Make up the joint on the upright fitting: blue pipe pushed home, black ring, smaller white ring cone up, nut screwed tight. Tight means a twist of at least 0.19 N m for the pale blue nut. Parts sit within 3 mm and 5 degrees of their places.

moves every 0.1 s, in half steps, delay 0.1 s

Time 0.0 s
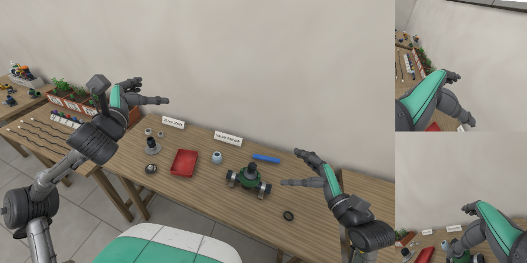C543 R571616329431536562555472578096t515488623i521606624m504606625r487607622l472604602e594685247 L468562354564525573573513432096t515512623i521394624m504394625r487393622l472396602e392609298

hold
R501492497e506488487 L500490496e517512517
R500474496e516464468 L502472493502500499500e549526539
R500460496502500499500e516444459 L500458494e571530545
R501460497e512442459 L499458498e581526537
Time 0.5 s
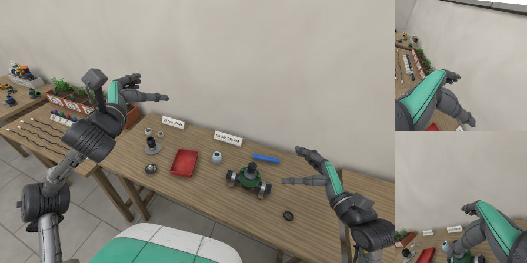C543 R571612329431536562555471578096t515488623i521606624m504606625r487607622l472604602e596681244 L468557353564525573572513432096t515512623i521394624m504394625r487393622l472396602e397611302

R500470500e508450465 L499472503e584530529
R500488504498500501500e507468474 L499492509e585542525
R500502506e506488487 L498506511498498501500e562536517
hold
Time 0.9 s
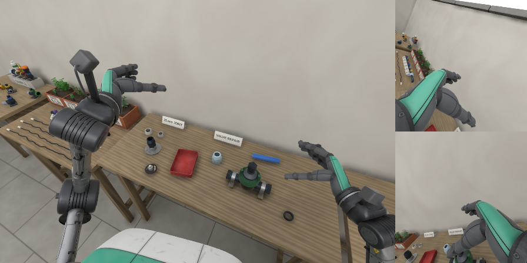C543 R571607329430536562555471578096t515488623i521606624m504606625r487607622l472604602e598671236 L468553353564525573572513432096t515512623i521394624m504394625r487393622l472396602e415618308

hold
hold
hold
R499498498 B501502496
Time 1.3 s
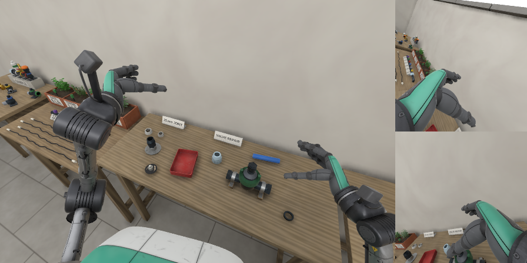C543 R571607329430536562555471578096t515488623i521606624m504606625r487607622l472604602e598671236 L468553354563526573573513433096t515512623i521394624m504394625r487393622l472396602e418620309

B503505485
B507510472
L499500503 B511515459
B514520448
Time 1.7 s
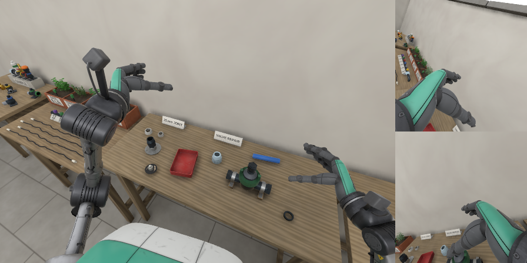C543 R575607326434536566560471575096t515488623i521606624m504606625r487607622l472604602e597671233 L473553356567526569569513428096t515512623i521394624m504394625r487393622l472396602e420620314

B516523439
B518525432
B519526426
B520526424
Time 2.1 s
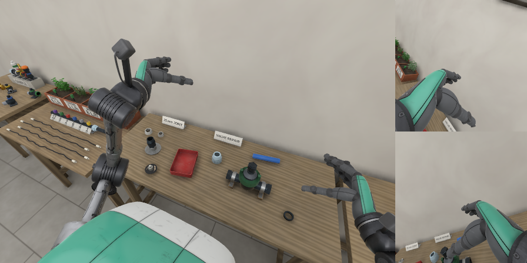C543 R582607317446536576571471564096t515488623i521606624m504606625r487607622l472604602e588671220 L486553364578526558556513418096t515512623i521394624m504394625r487393622l472396602e428620331

B520526425
B519526427
B517524432
B516522440
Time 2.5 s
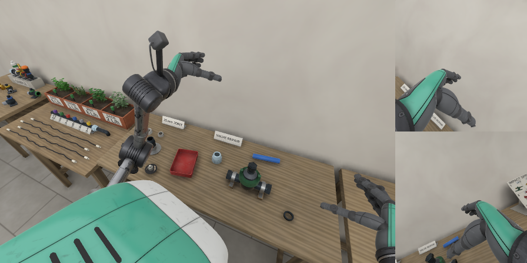C543 R590607303464536586584471547096t515488623i521606624m504606625r487607622l472604602e574671207 L508553370589526539536513408096t515512623i521394624m504394625r487393622l472396602e443620351

B513518450
B510514461
B506509474
B503505487
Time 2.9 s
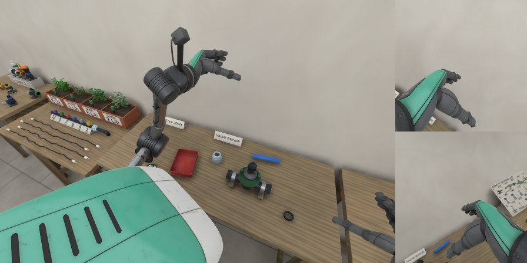C543 R594607291479536591590471532096t515488623i521606624m504606625r487607622l472604602e563671199 L524553371594526523521513403096t515512623i521394624m504394625r487393622l472396602e456620362

hold
hold
hold
hold
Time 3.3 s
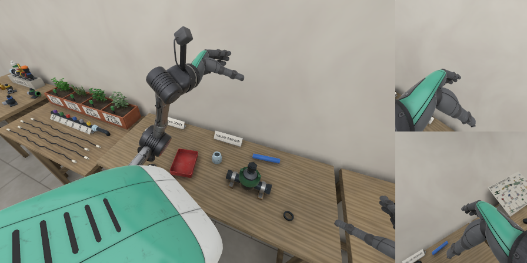C543 R594607290480536591591471531096t515488623i521606624m504606625r487607622l472604602e561670198 L525553370594526522519513403096t515512623i521394624m504394625r487393622l472396602e458620364

hold
hold
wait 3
Li501500500r500513502l500503502
Li502500500m501500500r501546492l502524507
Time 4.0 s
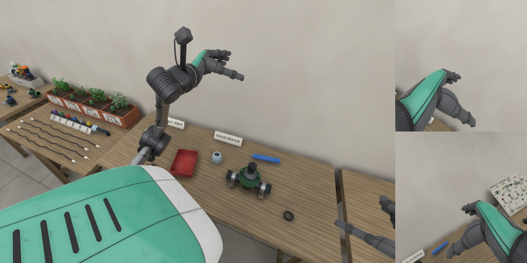C543 R594607290480536591591471531096t515488623i521606624m504606625r487607622l472604602e561670199 L525553370594526522519513403096t515512623i521394624m504394625r487393622l472396602e458620364

Lm502500500r502562468l506556494
Li502500500m502500500r502551450l507562465
Lr501522456l504540454
Lr501505477l502511463
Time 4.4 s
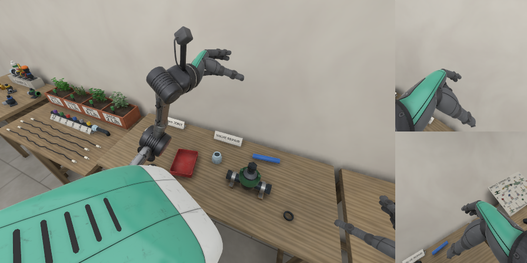C543 R594607290480536591591471531096t515488623i521606624m504606625r487607622l472604602e561670199 L525553370594526522519513403096t515512623i523394624m506394625r489455593l477450598e458620364

Ll501500487
Lr501500498l500499496
L506502500501502502500r500500498l500499497
L528514500502506510500r500500498
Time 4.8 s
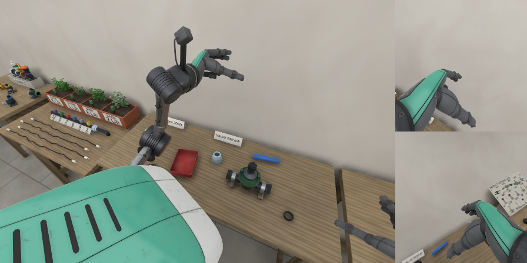C543 R594607290480536591591471531096t515488623i521606624m504606625r487607622l472604602e561670199 L525553370594526522519513403096t515512623i524395624m506394625r490460570l479462562e458620364

L563536501505512524500r500500497e502496499
L598564505506518536500e498492501
L622594511505524545500e502494499
L633624517503528552500r500500499e505492496
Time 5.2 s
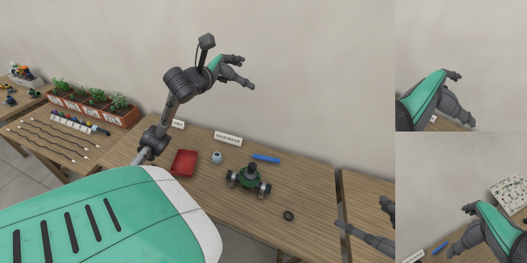C543 R594607290480536591591471531096t515488623i521606624m504606625r487607622l472604602e562671199 L538561370590540515509518402096t515512623i524395624m506394625r490460567l478461559e459619363

L629652527500528556500e503492497
L610670541495526553500e504488499
L584676555493522548500e500494500
L556666568490516540500e500494500
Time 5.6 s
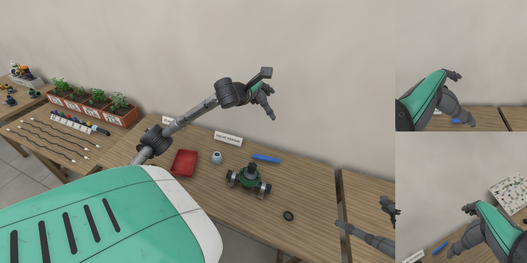C543 R594607290480536591591471531096t515488623i521606624m504606625r487607622l472604602e561670199 L561589374573569501485517403096t515512623i524395624m506394625r490460566l478461559e460617363

L533646573491510531500e502492499
L513622572492506523500e498498501
L499588563495502515500e498496501
L493558548497500510500e498498501
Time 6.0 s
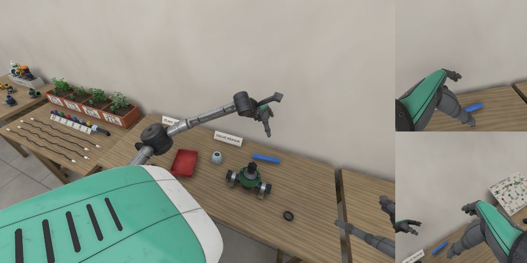C543 R594607290480536591591471531096t515488623i521606624m504606625r487607622l472604602e562671199 L571626389549586488471503404096t515512623i524395624m506394625r490460566l478461559e460616362

L495528526e498498501
L497510510
L500500500500498500500
hold
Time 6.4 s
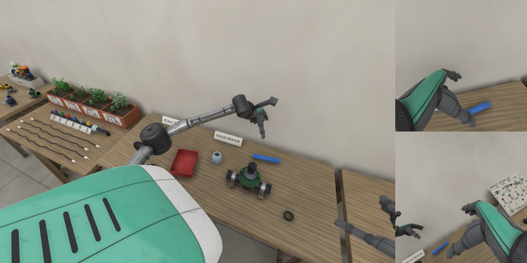C543 R594607290480536591591471531096t515488623i521606624m504606625r487607622l472604602e561670199 L570635396545588486470500404096t515512623i524395624m506394625r490460566l478461559e460616362

hold
hold
L508522499t500498500i500504501m500502500
L519550495t500493501i500510501m500507500
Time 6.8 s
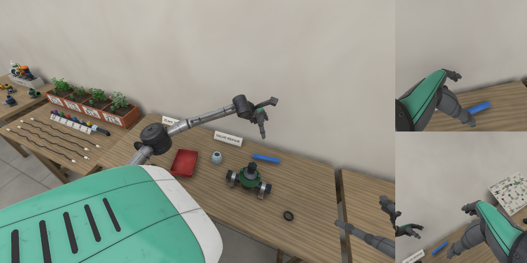C543 R594607290480536591591471531096t515488623i521606624m504606625r487607622l472604602e561670199 L570635396545588486471500404096t515512623i524395624m506394625r490460566l478461559e460616362

L522578491t500489501i500514501m500512500
L521590492t500485501i500512500m500512500
L517592493t500487500i500511500m500512500e506538498
L512588493t500488500i500511500m500512500e504534499
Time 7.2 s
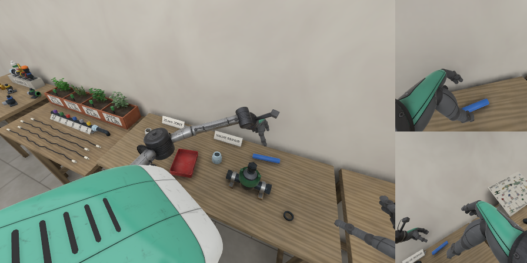C543 R594607290480536591591471531096t515488623i521606624m504606625r487607622l472604602e561670199 L574650394545588486471500404079t515501624i524408626m506405625r490460566l478461559e462623362

L509574495t500487500i500512500m500512500e503530497
L507558497t500487500i500511500m500512500
L506540498t500489500i500505500m500512500
L506528498t500498500i500505500m500505500
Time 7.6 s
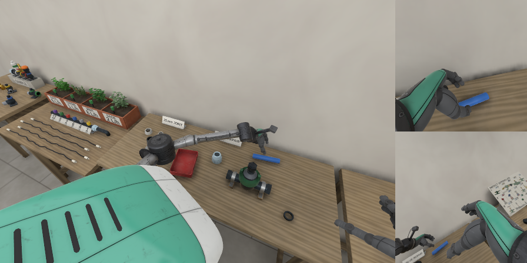C543 R594607290480536591591471531096t515488623i521606624m504606625r487607622l472604602e562670199 L577664393545588486471500404054t515488624i524421626m506417625r490460566l478461559e463629361

L504514499t500498500m500504500
Lt500498499i500503499
Lt501484497i499508498m500508498r500500498l500500499
Lt500499500i500501500m500501500r500500499l501500500
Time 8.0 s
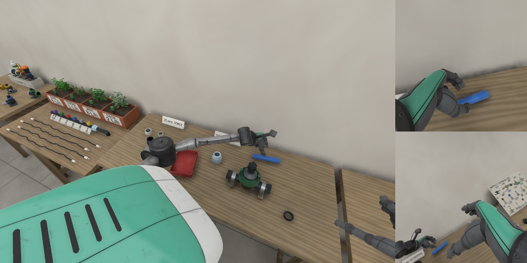C543 R594607290480536591591471531096t515488623i521606624m504606625r487607622l472604602e561670199 L578670393545588486471500404039t515481624i524427625m506426625r490460566l478461559e464631360

Lt501490498i499505499m500506498r500500498l501500499
Lt499507501i500496501m500497501r500500501l500500501
hold
hold
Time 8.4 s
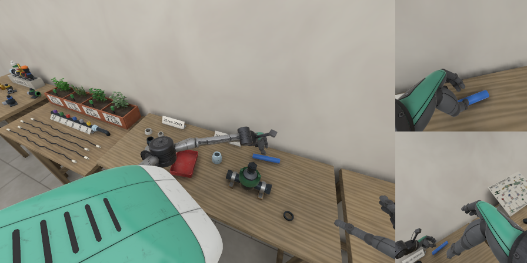C543 R594607290480536591591471531096t515488623i521606624m504606625r487607622l472604602e561670199 L577670393545588487471500404026t516472623i523431624m506431624r490460565l479461559e464631360

L507518497t500503501
L517534493
L516536492
L513526495500498500500
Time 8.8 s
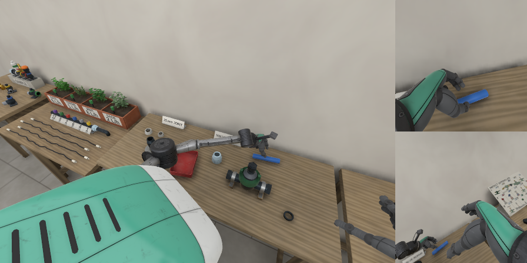C543 R594607290480536591591471531096t515488623i521606624m504606625r487607622l472604602e561670199 L578672393545588487471500404036t515479624i523427625m506428625r490460566l478461560e466633359

L506512498
hold
hold
hold
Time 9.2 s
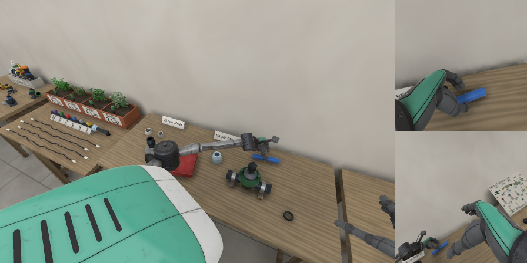C543 R594607290480536591591471531096t515488623i521606624m504606625r487607622l472604602e561670199 L581677392545588487472500404037t515479624i523427625m506428625r490460566l478461560e468634357

L500500500
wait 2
L507516497
L515530494t500496500i500502500m500503500
L515532494t500494500i500505500m500505500
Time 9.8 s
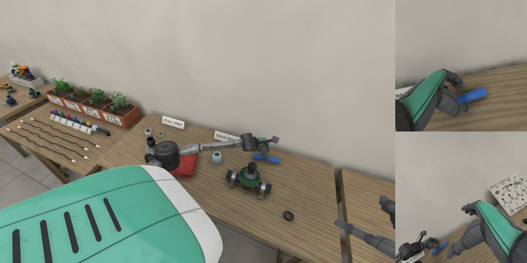C543 R594607290480536591591471531096t515488623i521606624m504606625r487607622l472604602e561670199 L581678392545588487472500404037t515479624i523427625m506428625r490460566l478461560e469635357

L511522496
L506512498t500495500i500505500m500505500
Lt500496500i500505500m500505500
Lt500496500i500505500m500505500
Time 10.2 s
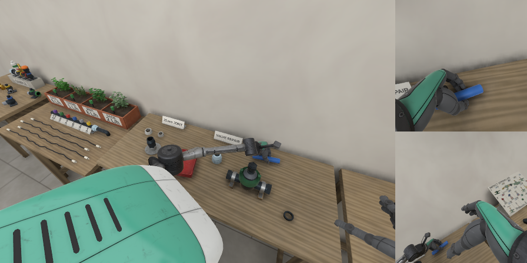C543 R594607290480536591591471531096t515488623i521606624m504606625r487607622l472604602e561670199 L584683391545588487472500404027t515474624i523432625m506432625r490460566l478461560e471637354

Lt500496500i500505500m500505500
Lt500497499i500501499m500502499
Lt501489497i500504499m500505498r500499498l501500498
Lt502481494i499507497m500508496r500500497
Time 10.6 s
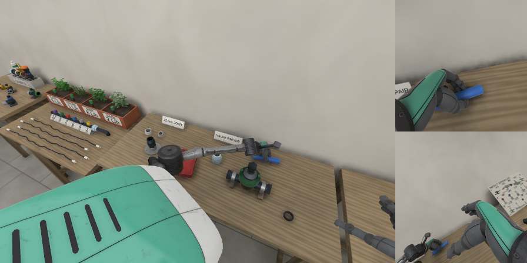C543 R594607290480536591591471531096t515488623i521606624m504606625r487607622l472604602e561670199 L584683391545588487472500404021t515472625i524436625m506436626r490460566l478461560e471637354

Lt502480493i499509497m500509496l501500497
Lt501480494i498510497m499510496r500500497
Lt501484495i499508498m499509497r500500497l501500498
Lt500487496i499507498m499508497r500500497l501500498
